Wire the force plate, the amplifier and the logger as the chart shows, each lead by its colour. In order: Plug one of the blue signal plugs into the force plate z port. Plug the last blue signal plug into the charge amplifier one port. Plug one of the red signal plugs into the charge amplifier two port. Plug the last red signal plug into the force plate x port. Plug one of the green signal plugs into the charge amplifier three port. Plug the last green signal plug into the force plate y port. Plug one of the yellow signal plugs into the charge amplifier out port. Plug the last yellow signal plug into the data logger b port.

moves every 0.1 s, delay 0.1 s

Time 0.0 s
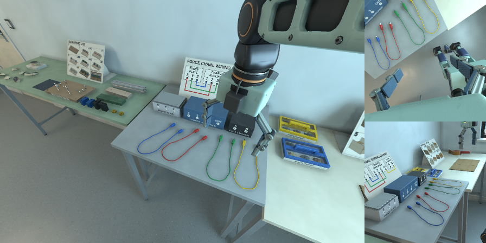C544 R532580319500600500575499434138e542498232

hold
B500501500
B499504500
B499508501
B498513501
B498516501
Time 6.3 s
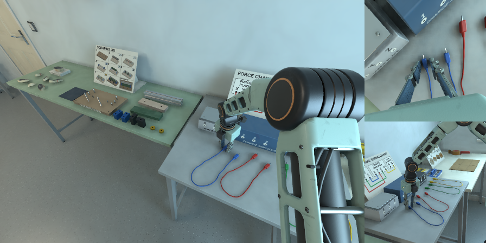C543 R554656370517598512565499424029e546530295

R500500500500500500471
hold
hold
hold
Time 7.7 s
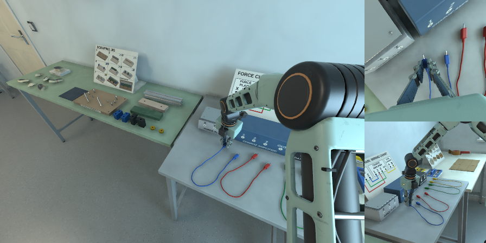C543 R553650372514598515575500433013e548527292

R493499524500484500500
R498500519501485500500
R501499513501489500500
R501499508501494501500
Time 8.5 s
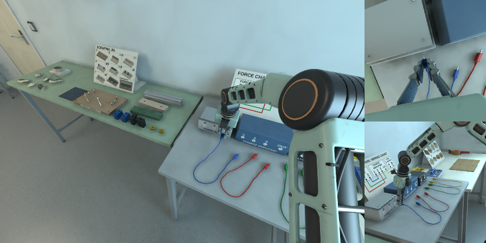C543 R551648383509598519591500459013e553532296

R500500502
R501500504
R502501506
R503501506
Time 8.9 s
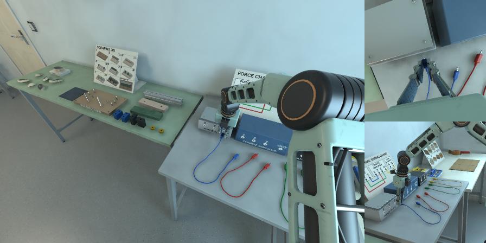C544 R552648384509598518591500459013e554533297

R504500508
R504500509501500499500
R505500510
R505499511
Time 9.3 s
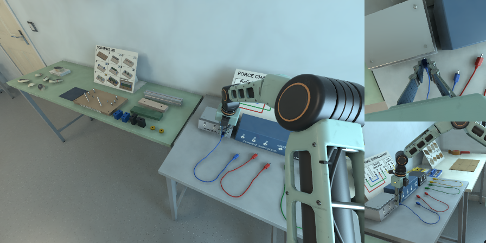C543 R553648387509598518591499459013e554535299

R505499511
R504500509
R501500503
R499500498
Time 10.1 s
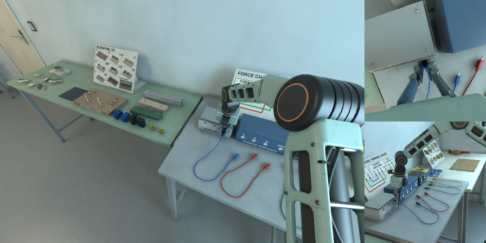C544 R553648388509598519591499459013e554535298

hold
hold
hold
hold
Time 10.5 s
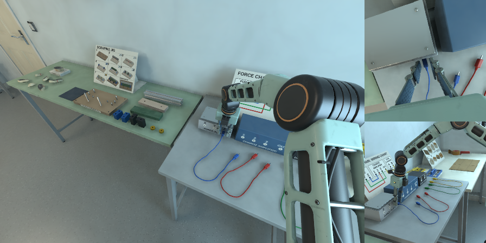C544 R553648388509598519591499459029e554535298

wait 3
R499493496500501500500
R499487490500504500500
R504489476500509500500
R510495462500513500500
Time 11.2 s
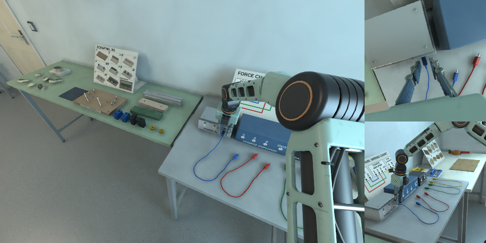C544 R553645386510598519590499456029e553533296

R515501454500514500500
R517505452500515500500
R516508457499515501500
R515510462499515501500
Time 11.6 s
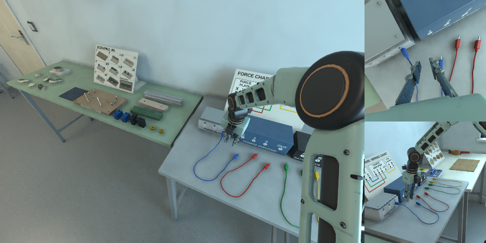C543 R559645367514598517579500439029e551521286

R511511477499512500500
R505511491499508499500
R501507499499504499500
hold
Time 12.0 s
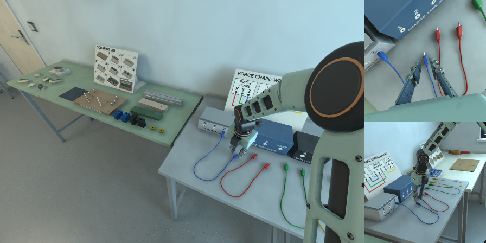C543 R564649356516598514567500426029e550519284

hold
hold
R501509501500501501500
R503517502500502501500
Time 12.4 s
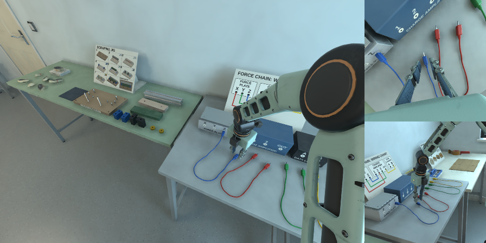C544 R564650356517598513566499425029e550519284

R504516502
R502509501
R501504501
hold
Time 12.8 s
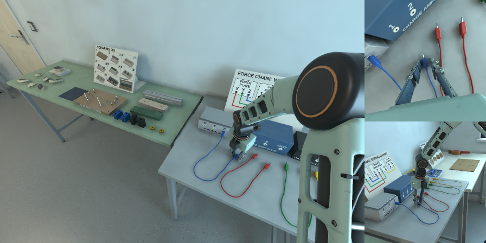C544 R565656357516598513565500424029e550523288

hold
R500500499500500500471
hold
R500500500
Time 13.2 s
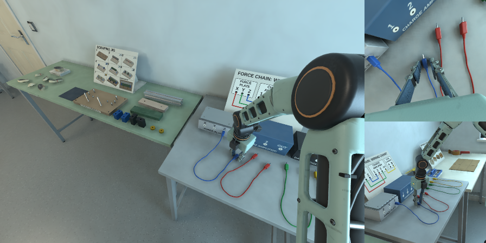C544 R565656357516598513565500424026e550523288

hold
hold
hold
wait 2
R500495500500499500500
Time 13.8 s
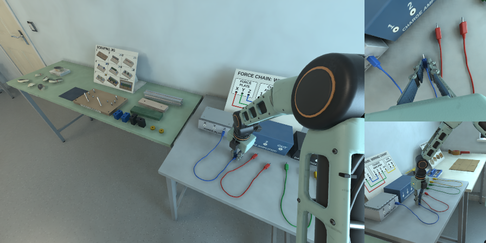C544 R565656357516598513565500424013e550523288

R500489501500496500500
R503483505500491500500
R508479512500486500500
R513485521500483500500
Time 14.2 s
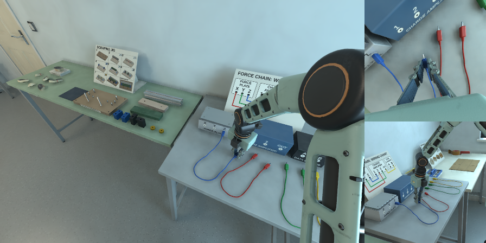C543 R565652358515598514570500428013e552521286

R517494527500483500500e526511507
R516499526500484500500
R513499522500484500500
R508499514501488500500
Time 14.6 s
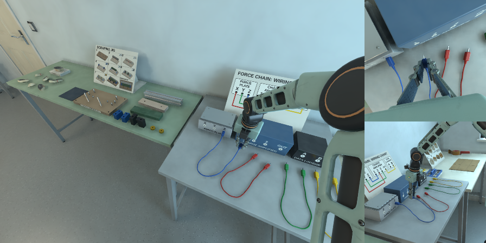C544 R571648368511598517586499448013e562524287

R505500509501494500500
hold
R500500501500499500500
hold
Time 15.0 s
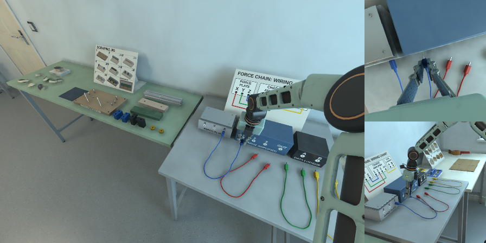C544 R574648373509598519591500458013e566527289

hold
R501501502
R502501504
R502500506
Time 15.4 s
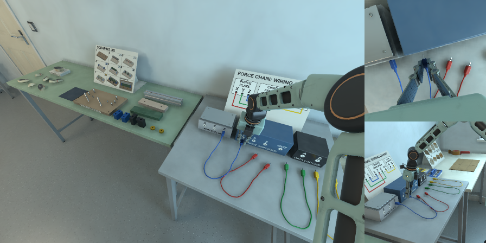C543 R574648373509598519591500459013e566527289

R502499507
R503500507
R505500509
R505499511
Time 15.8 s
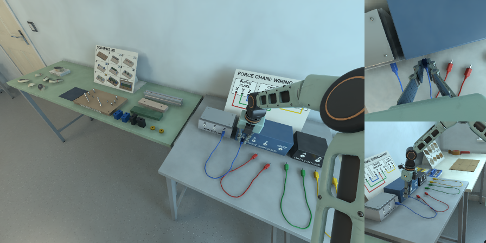C543 R575648376509598518591500459013e567529291

R505499511
R505499511
hold
R501500503
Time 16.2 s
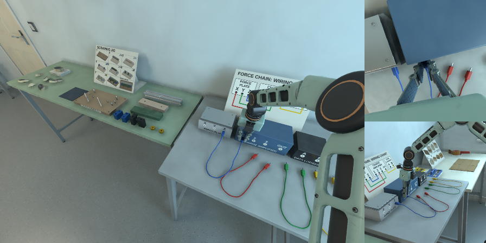C543 R576648378508598517591499459013e568532293

R499500498
R499499497
hold
R499499498
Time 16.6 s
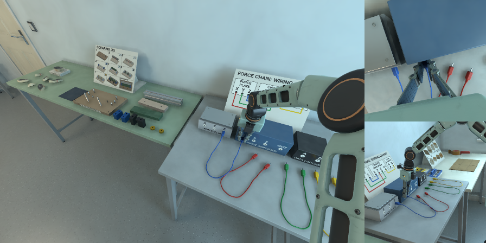C544 R576648378509598519591500459013e567530291

hold
R499499498499500500516
hold
hold
hold
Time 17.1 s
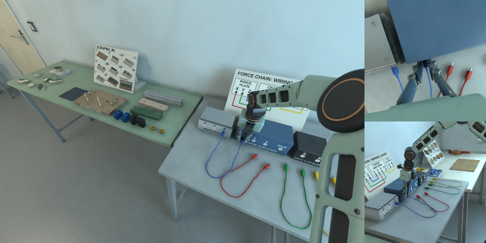C543 R576648377509598518591499459024e567530291

hold
hold
R499495498500502500500
R499490494500505500500
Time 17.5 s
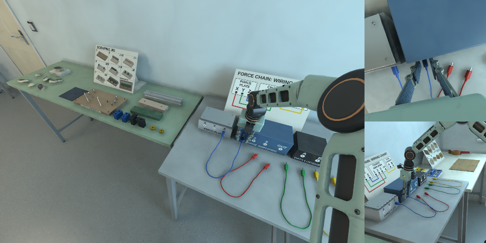C544 R576648377509598518591499459029e567530291

R503489484500510500500
R510493474500515500500
R516499468500517500500
R519505466500518500500
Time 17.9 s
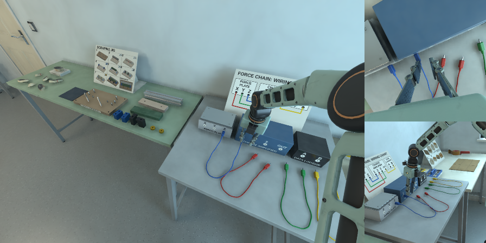C543 R579644369512598517582500443029e564525287

R519510471500518500500
R515511477499517500500
R509510488499513500500
R504509497500510499500
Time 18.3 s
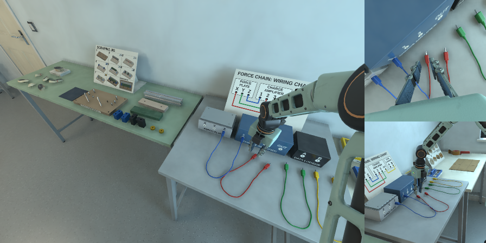C543 R586648357516598513565500424029e563521283

R501506500
hold
hold
hold
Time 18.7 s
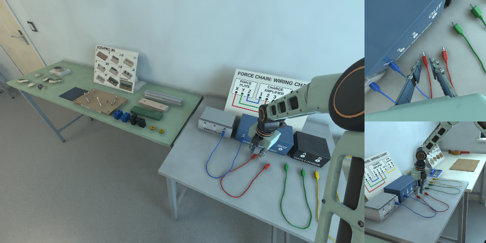C543 R587650357517598512560499420029e561522285

R502508502500501501500
R503516502500502501500
R503516502
R502510501
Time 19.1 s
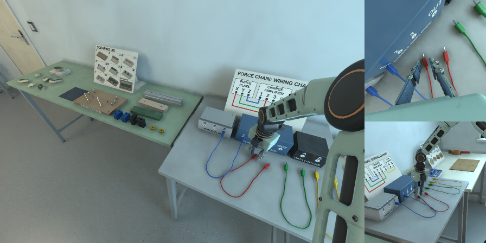C544 R587655357517598511558500419029e562524287

R501504500
hold
hold
R500500500500500500471
hold
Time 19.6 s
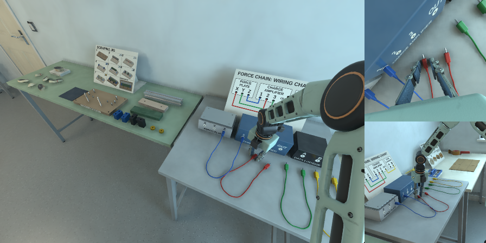C544 R588656358517598512558500419029e563526288

hold
hold
hold
hold
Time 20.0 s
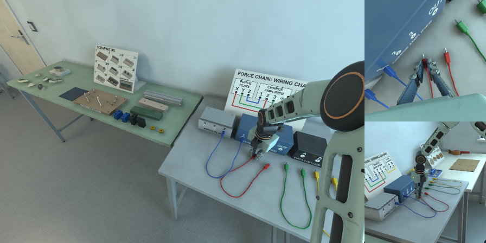C544 R588656358517598512558500419013e563526288

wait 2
R500497500
R500494500500498500500
R500490499500492500500
R500487500500486500500
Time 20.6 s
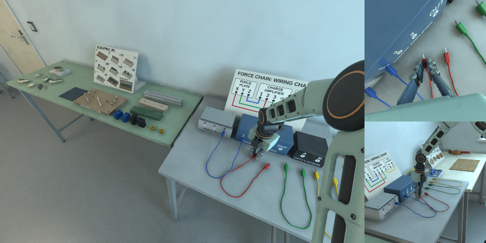C544 R588654358516598512561500421013e563525288

R498485505500484500500
R497485510499484500500
R496491515499484500500
R496497516500484500500
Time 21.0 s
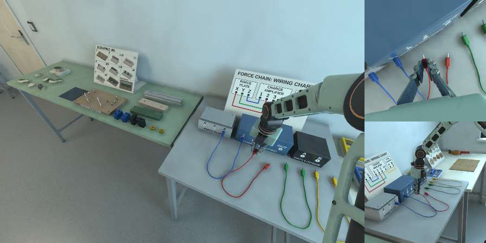C543 R587648361513598515578499438013e566522284

R498500514500484500500
R500499511501485501500
R502500507501490501500
R502500504
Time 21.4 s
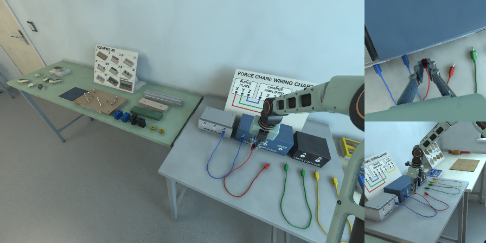C544 R586648366509598518590500457013e571525285

hold
R500500501
hold
hold
R501500502500499499500
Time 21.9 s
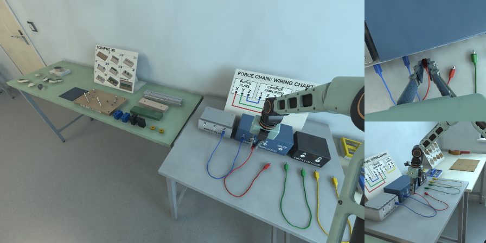C544 R586648367508598518591500458013e572526285

R502500505
R502500506
R503501506
R503500507
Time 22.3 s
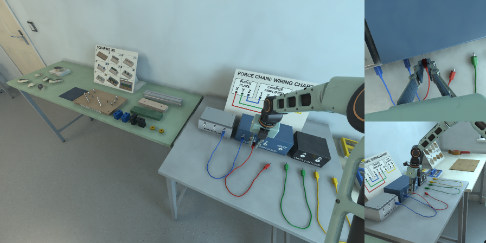C544 R587648369509598518591499459013e572527286

R504500509
R505500511
R505500511
R505500511
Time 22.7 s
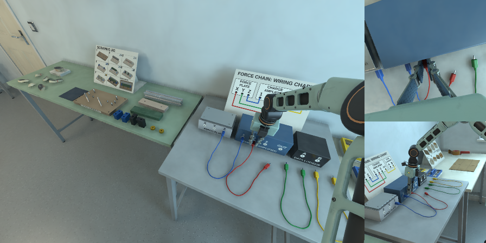C543 R588648372508598517591499459013e573529288

hold
R501500503
R499500498
R499500497
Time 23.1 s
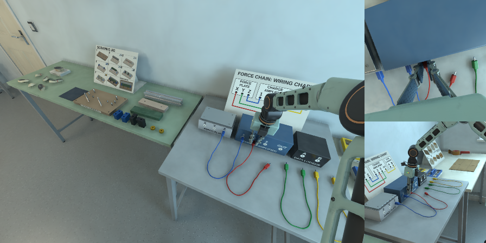C543 R589648372509598518591499459013e573530288

hold
hold
R499500498499500500516
hold
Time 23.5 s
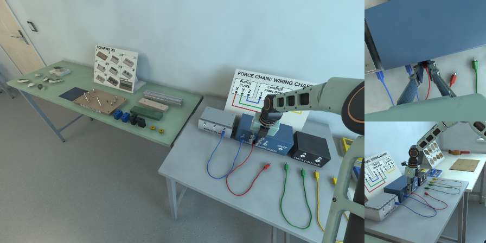C544 R589648372509598518591499459014e573529287

hold
hold
hold
hold
R499493497500502500500
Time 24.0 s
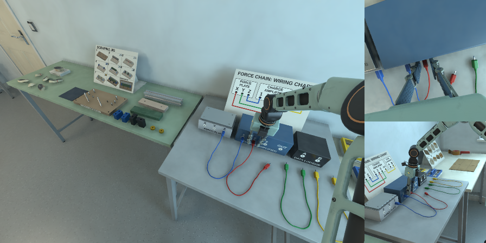C544 R588648372509598518591499459029e573529288

R498488492500505500500
R502489478500510500500e496484484
R507494465500515500500
R512500458500517500500
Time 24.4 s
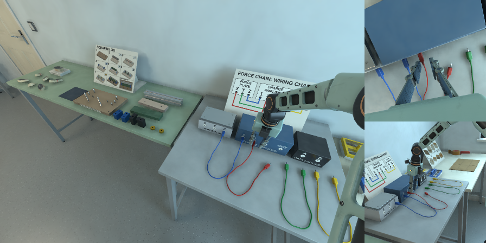C544 R589644364511598517586499449029e571524284

R513505457500517500500
R513509459500518500500
R511510466500517500500
R508510481499514500500
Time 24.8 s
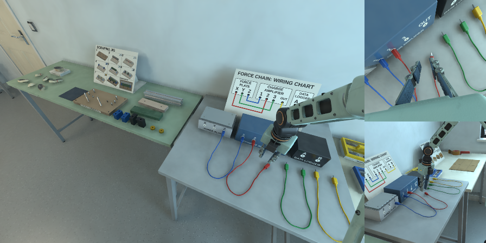C543 R595646347515598515569500428029e568517276

R505510494499510500500
R502507499499505500500
R500502500
hold
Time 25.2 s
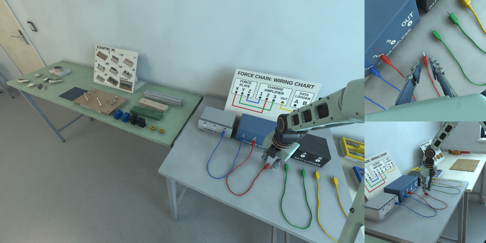C544 R596650343517598512560499420029e567517277

R500500500500500500500
R500502500
R502509501500501500500
R504516502
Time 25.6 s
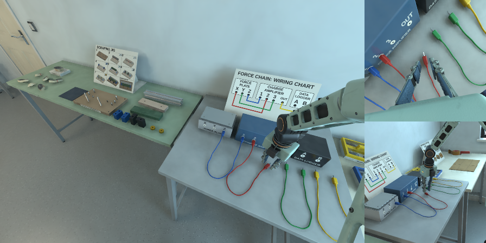C543 R597650343517598512560499420029e567517277

R503515502500501500500
R501510501
hold
R500501500
